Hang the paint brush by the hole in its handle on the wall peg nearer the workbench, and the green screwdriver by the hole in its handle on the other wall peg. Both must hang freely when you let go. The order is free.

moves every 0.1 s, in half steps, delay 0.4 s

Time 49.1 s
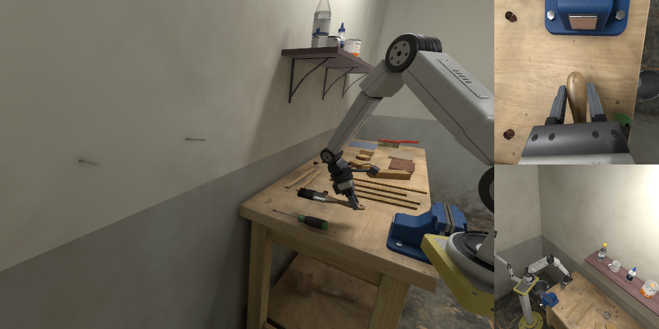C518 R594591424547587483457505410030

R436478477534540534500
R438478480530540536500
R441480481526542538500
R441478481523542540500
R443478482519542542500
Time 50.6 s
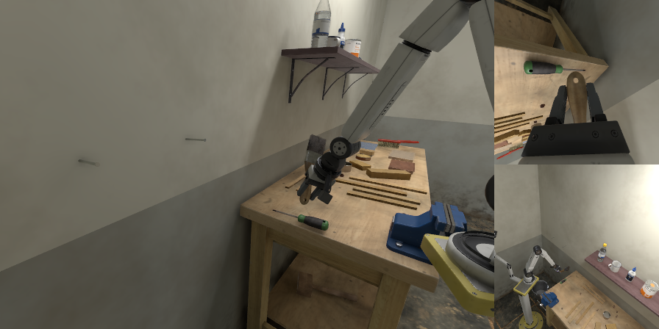C518 R546574407468586540406465499030

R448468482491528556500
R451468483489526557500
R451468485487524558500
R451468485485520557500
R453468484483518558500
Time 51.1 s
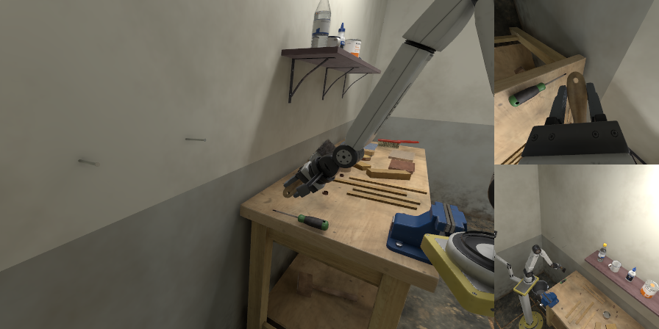C518 R535568403448570549429433521030

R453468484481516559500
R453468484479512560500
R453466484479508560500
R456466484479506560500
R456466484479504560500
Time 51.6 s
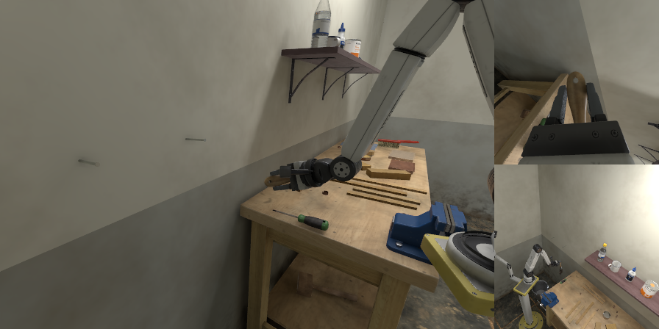C518 R520559398428540556484411543030

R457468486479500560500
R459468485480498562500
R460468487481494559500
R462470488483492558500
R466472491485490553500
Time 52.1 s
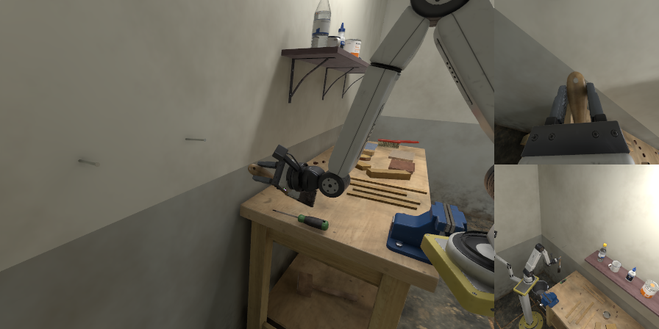C518 R509551394419512558530424557030

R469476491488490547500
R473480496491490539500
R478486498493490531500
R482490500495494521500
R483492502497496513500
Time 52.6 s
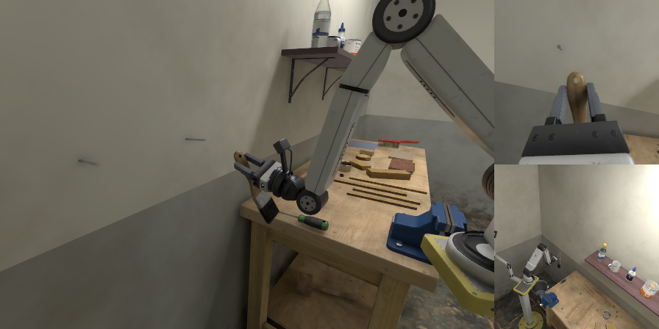C518 R499543391420477555560460570030

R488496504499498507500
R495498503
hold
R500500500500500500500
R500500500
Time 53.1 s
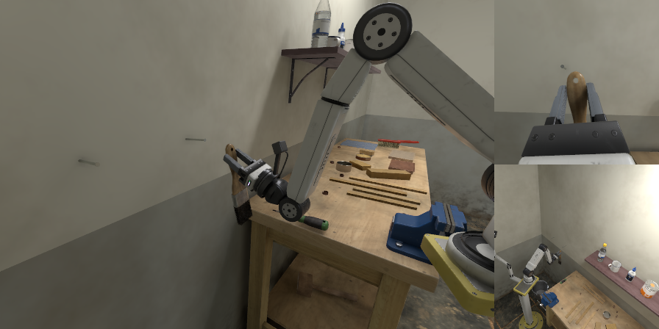C518 R492538390426457551562484577030

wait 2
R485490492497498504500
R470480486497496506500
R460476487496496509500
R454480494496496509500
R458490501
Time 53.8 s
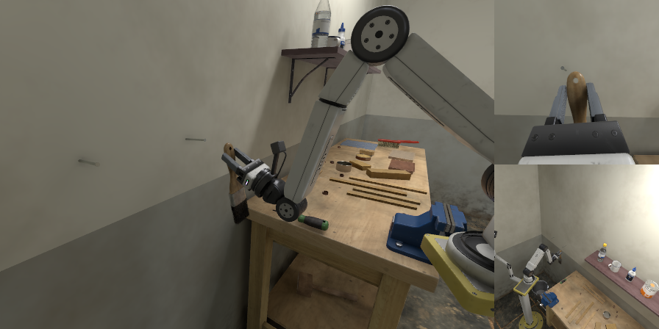C518 R491538390426456551562485577030

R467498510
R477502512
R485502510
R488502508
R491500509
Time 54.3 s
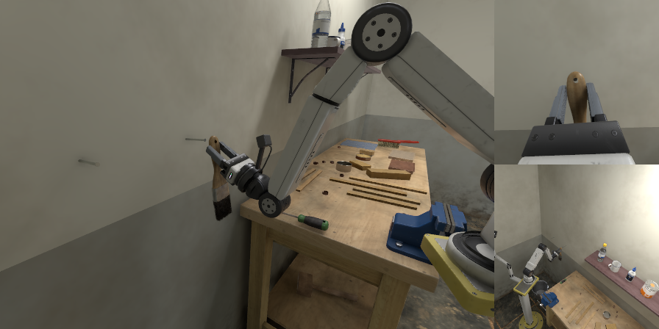C518 R481533389427453550560492579030

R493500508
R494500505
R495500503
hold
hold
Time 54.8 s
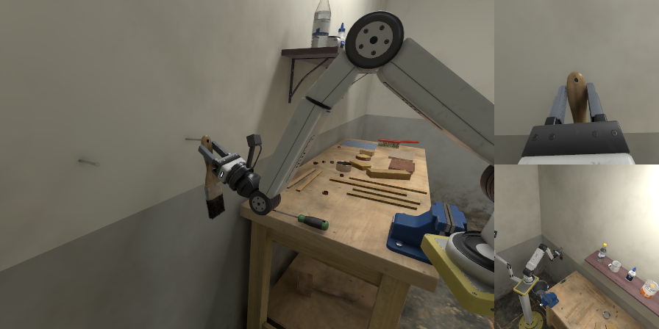C518 R477534391427453550560492579030

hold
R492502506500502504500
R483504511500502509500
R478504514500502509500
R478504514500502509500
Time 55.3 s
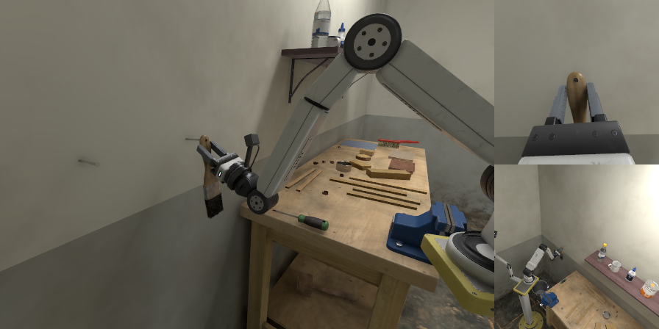C518 R476534392427453550560492579030

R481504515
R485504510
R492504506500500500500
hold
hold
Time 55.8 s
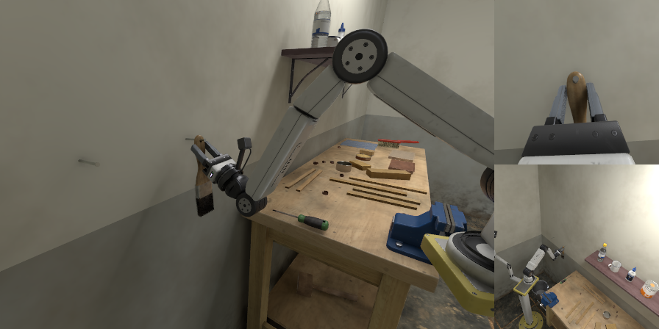C518 R471535395432448551562496578030

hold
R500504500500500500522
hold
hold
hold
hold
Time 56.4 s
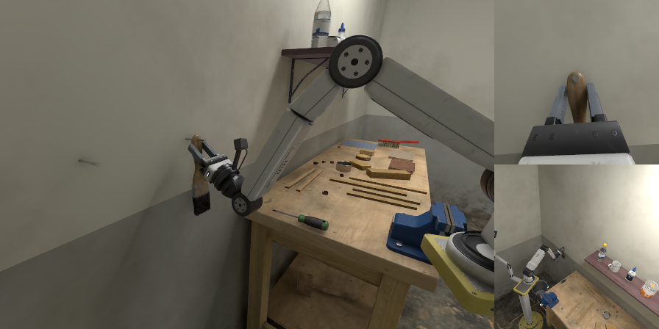C518 R470535396432447551562496578030

hold
hold
hold
hold
hold
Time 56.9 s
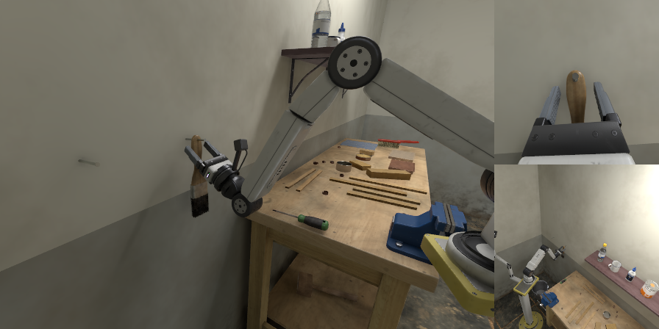C518 R470535396432448551562496578052

R513500491500500500496
R527500479499500498500
R542502472498500496500
R552506471496500493500
R563516479493500481500
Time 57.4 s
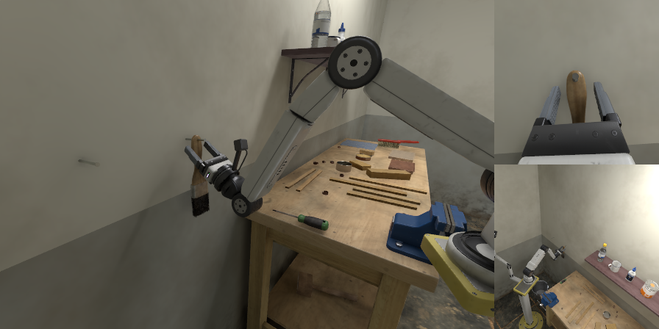C518 R470535396432448551562496578052

R571526488488498472500
R578536503482498464500
R582546514478498457500
R583552522476500454500
R586556527474502455500
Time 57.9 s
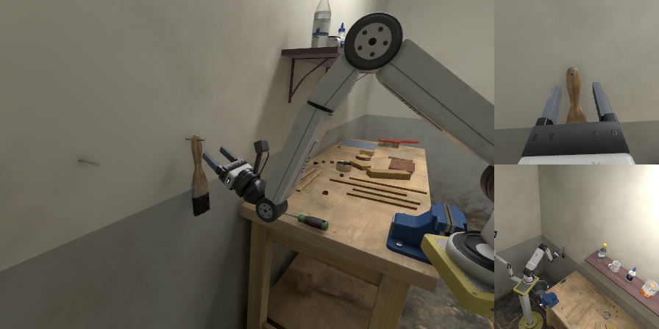C518 R483538390427457553561493579048

R586558532474504455500
R588560535473506456500
R589560537473506457500
R589558537474506459500
R587558538476508458500
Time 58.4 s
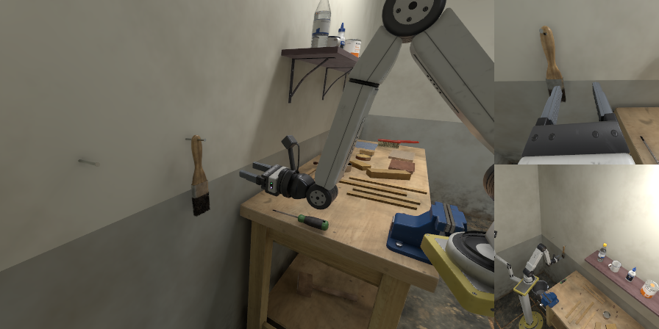C518 R506551394418500558557487581048

R587560538476510458500
R591562536476508458500
R594564537476508458500
R592564538476508458500
R588566535476508458500
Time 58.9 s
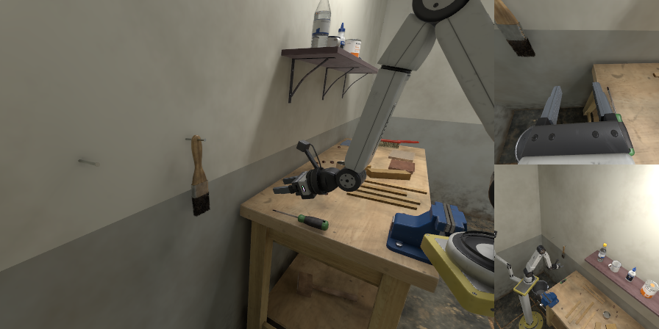C518 R529566404430543557557484581048

R578562529479506464500
R567558524481506472500
R548550518485504479500
R531542513490502485500
R518530509495502491500
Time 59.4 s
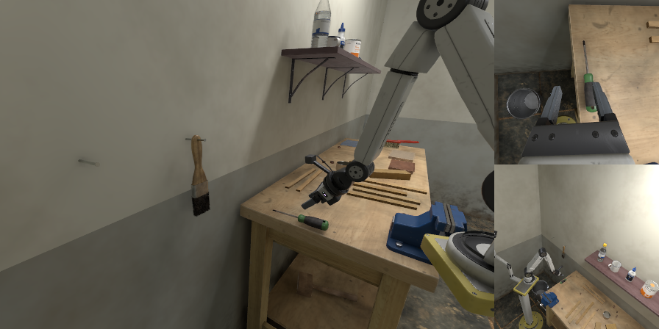C518 R553583414457576548556481581048

R509520504
R503510501
hold
hold
hold
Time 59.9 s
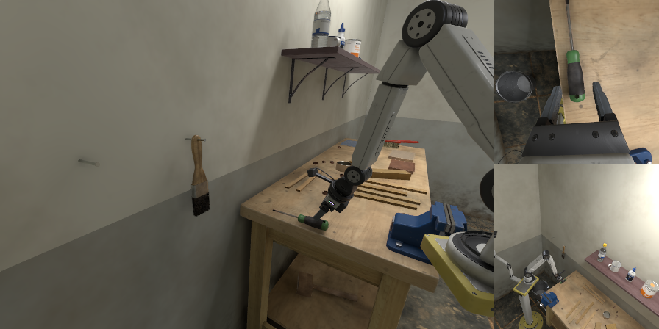C518 R563595417470586541555481581048

hold
R498506501
R497514504500500500497
R496520505
R496524505
R496526505
R497524506
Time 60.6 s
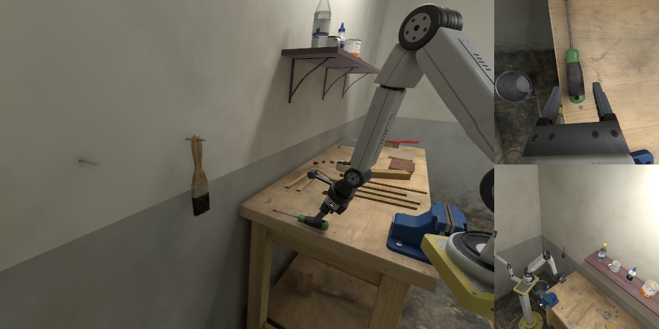C518 R563596417470586541555480581047

R497520504
R497516504500500500497
R497512504
R499510503
hold
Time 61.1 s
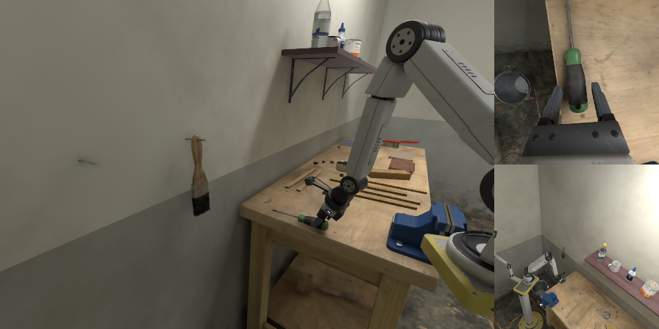C518 R562602419470586541555480581045

hold
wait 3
R500500500500500500460
R500500500500500500460
R500500500500500500466
hold
